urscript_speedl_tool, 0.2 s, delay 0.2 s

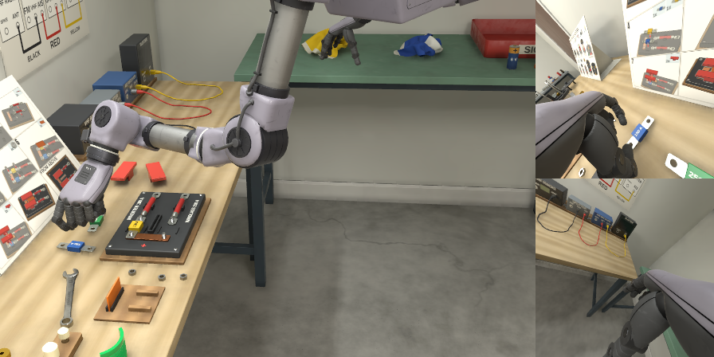R 202 538 1821, 0 100 0, -78 0 62, 96, tips 15 -12 123, 26 105 124, 5 106 125, -16 106 122, -40 102 103. L -390 653 1081, -2 100 2, 57 -1 82, 18, tips 15 -24 108, 23 -69 110, 5 -44 74, -11 -40 66, -27 -38 59. Base. Camera 704, -1 46 89, 100 3 0

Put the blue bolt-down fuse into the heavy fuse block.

speedl(in_tool([0.000, 0.000, 0.000, 0.00, 0.00, 0.00]), a=5) # right
rq_move(0) # right
set_thumb([0.000, 0.000, 0.000]) # right
set_index([0.000, 0.000, 0.000]) # right
set_middle([0.000, 0.000, 0.000]) # right
set_ring([0.000, 0.000, 0.000]) # right
set_little([0.000, 0.000, 0.000]) # right
speedl(in_tool([0.025, -0.018, 0.085, 0.01, -0.03, -0.83]), a=5) # left
rq_move(206) # left
set_thumb([0.000, 0.000, 0.000]) # left
set_index([0.000, 0.000, 0.000]) # left
set_middle([0.000, 0.000, 0.000]) # left
set_ring([0.000, 0.000, 0.000]) # left
set_little([0.000, 0.000, 0.000]) # left
set_base([0.000, 0.000, 0.00])
